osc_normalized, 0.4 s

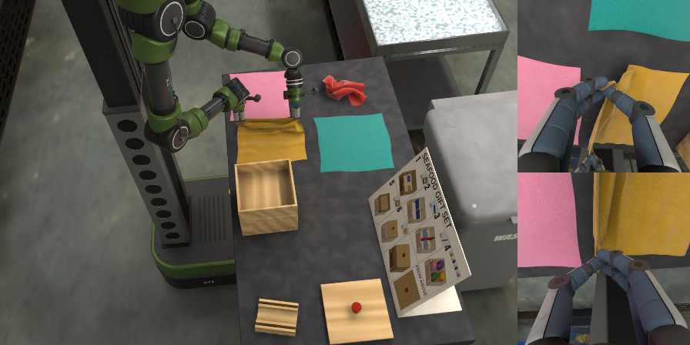R 236 50 60, 0 0 -100, 1 -100 0, 0, tips 0 -9 145, 12 0 146, -12 1 147. L 444 42 58, 0 0 -100, 1 -100 0, 0, tips 0 5 146, 12 -3 146, -12 -6 147. Base. Camera 300 -1272 1566, -1 58 -81, 99 -8 -7

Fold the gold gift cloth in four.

[-0.001, -0.195, -0.013, 0.000, 0.000, 0.000, 1.00, 0.000, 0.000, 0.000, 0.000, 0.000, 0.000, 0.000, 0.000, 0.000, -0.001, -0.183, -0.010, 0.000, 0.000, 0.000, 0.99, 0.000, 0.000, 0.000, 0.000, 0.000, 0.000, 0.000, 0.000, 0.000, 0.000, 0.000, 0.000]
